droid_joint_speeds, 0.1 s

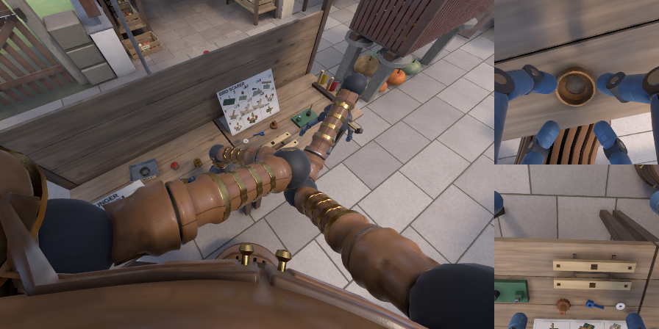R joints -29 37 46 91 -29 -116 -114, 718 -270 330, 0 0 -100, 0 100 0, 195, tips 0 -110 179, 109 0 179, 0 109 179, -109 0 179. L joints -52 68 133 96 -57 -54 101, 530 205 70, 0 0 -100, 96 -28 0, 66, tips 0 43 179, 43 0 179, 0 -43 178, -43 0 179. Torso joints 631. Base. Camera 104 9 1058, 48 8 -87, 16 -99 0

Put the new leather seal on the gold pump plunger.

[0.00, 0.00, 0.00, 0.00, 0.00, 0.00, 0.00, 0.00, 0.000, 0.000, 0.000, 0.000, 0.000, 0.000, 0.000, 0.000, 0.000, 0.000, 0.000, 0.000, 0.01, -0.05, 0.02, -0.07, 0.02, 0.03, 0.01, 0.66, 0.000, 0.000, 0.000, 0.000, 0.000, 0.000, 0.000, 0.000, 0.000, 0.000, 0.000, 0.000, -0.001, 0.000, 0.000, 0.00]
